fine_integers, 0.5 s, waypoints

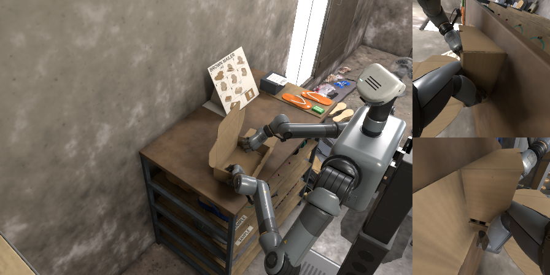R 570 -115 22, 79 2 -62, -7 100 -6, 0, tips 14 31 108, 24 45 104, 6 45 64, -14 43 56. L 510 121 31, 70 7 -71, -13 99 -2, 4, tips 17 -39 122, 25 -59 123, 6 -60 124, -14 -60 121. Base. Camera -34 1011 1249, 44 -59 -68, -80 -59 0
57024,-11463,2198,-1068,22327,-291,0,1398,3067,10810,2389,4531,10367,560,4492,6361,-1361,4340,5632,50998,12102,3104,-1585,23531,372,384,1719,-3874,12178,2458,-5863,12346,560,-5953,12390,-1371,-5975,12124,0,0,0

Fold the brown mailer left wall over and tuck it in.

57123,-11526,1581,-1095,22219,-241,0,1948,4960,9772,2291,3691,9894,560,4526,6391,-1349,4303,5629,51086,12112,1505,-1466,22505,490,0,2073,-6131,11175,2356,-4648,11843,560,-5274,12084,-1385,-5435,11917,4,0,3
